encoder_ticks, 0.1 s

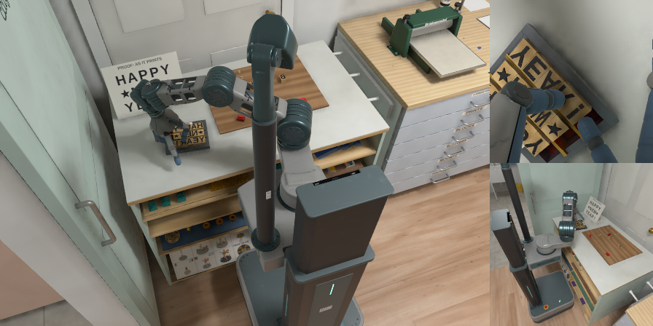R joints 11 -76 54 60 25 79 -43, 463 340 42, -3 -25 -97, 13 96 -25, 29, tips 0 -24 157, 115 0 146, 0 24 157, -113 0 146. Torso joints 586. Base. Camera -624 350 1206, 60 -15 -78, -30 -95 -5
2178,1189,2658,2732,2334,2946,1563,29,0,-24,157,115,0,146,0,24,157,-113,0,146,586,0,0,2048

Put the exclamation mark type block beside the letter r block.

2179,1188,2656,2736,2335,2946,1562,29,0,-24,157,121,0,141,0,24,157,-120,0,141,586,0,0,2048
